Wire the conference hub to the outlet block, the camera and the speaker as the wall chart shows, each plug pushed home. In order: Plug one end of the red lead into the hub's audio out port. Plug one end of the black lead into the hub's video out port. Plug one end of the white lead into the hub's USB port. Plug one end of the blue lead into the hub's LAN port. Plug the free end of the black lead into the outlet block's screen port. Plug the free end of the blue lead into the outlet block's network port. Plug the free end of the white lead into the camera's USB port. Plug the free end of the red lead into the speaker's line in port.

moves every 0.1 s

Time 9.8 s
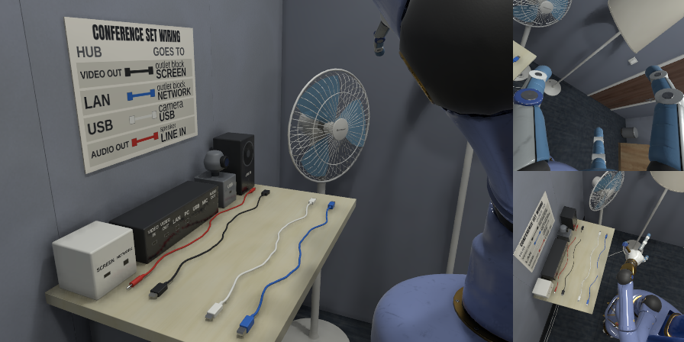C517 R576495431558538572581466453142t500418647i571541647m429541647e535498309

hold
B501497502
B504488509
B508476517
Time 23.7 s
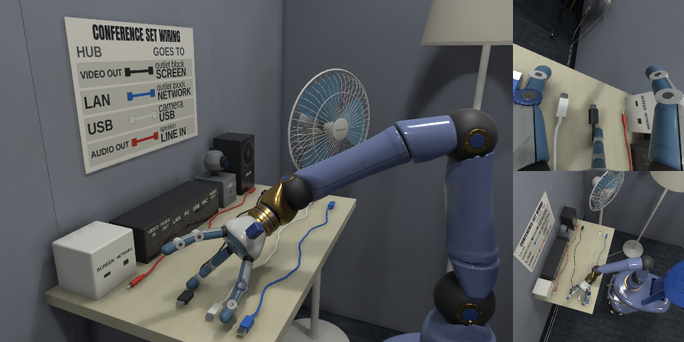C517 R476596394429547448431468565142t500418647i571541647m428541647e595538419

R499481502
R483485510
R470493517
R462499522
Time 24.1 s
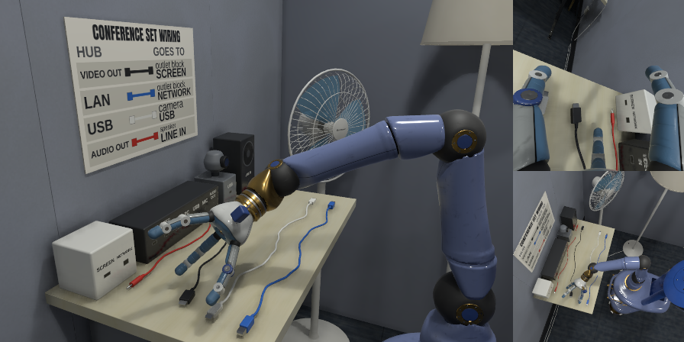C517 R467591399429547447431469565142t500418647i571541647m428541647e591538420

R460501523m501500500
R460502523
R462503521
R473506515
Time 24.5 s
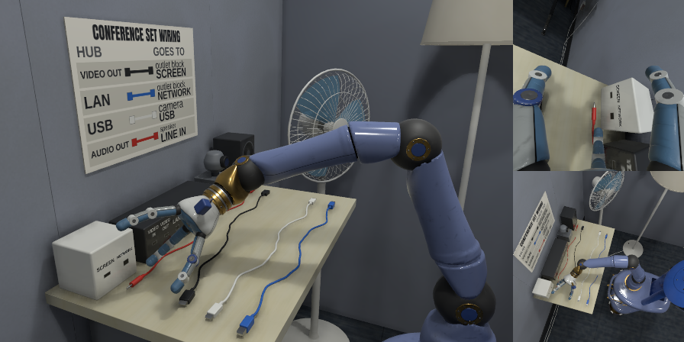C517 R451592408430548447430469565142t500418647i571541647m429540647e575543426

R483510509
R493511504
R498512502
R502507500
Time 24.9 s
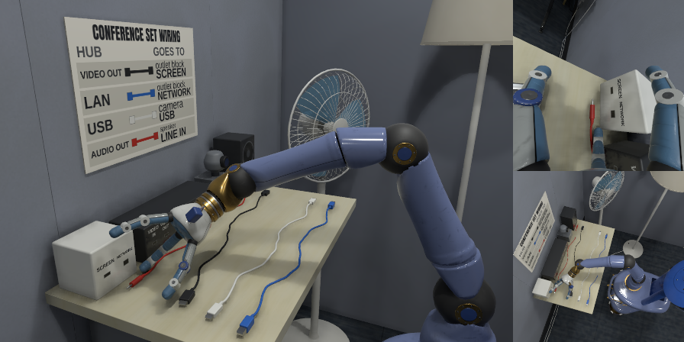C517 R448597410429547447431469565142t500418647i571541647m429541647e570546428

R505503498
R513501494m499500500
R520500491
R523500490
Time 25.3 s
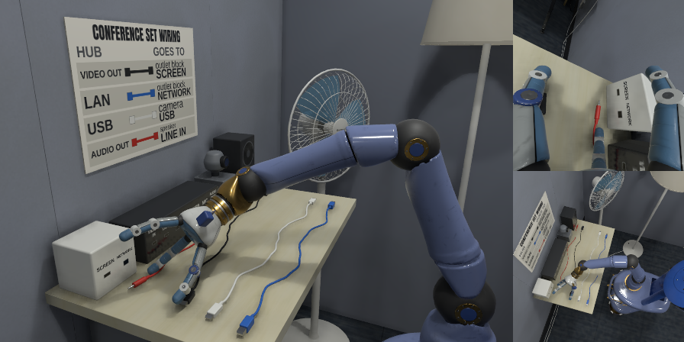C517 R454597407429547448431468565142t500418647i571541647m430542647e574543426

R522499491500500499500
R517495493
R511490495t500503500i498499500m501498500
R505485499501498499500t500509500i493496500m507496500
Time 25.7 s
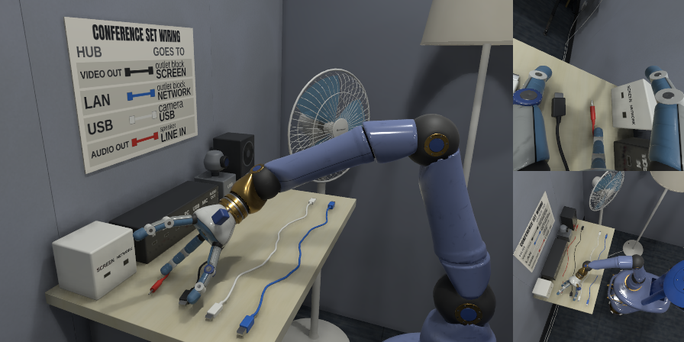C517 R461594404429547448431468565142t500420647i569540647m430540647e581541424

R501482502503496498500t500512500i490494500m510494500
R498488506505493496500t500510500i491495500m509495500
R496498509507491495500t500507499i491495499m509495499
R495506511508490494500t500506500i491495500m509495500
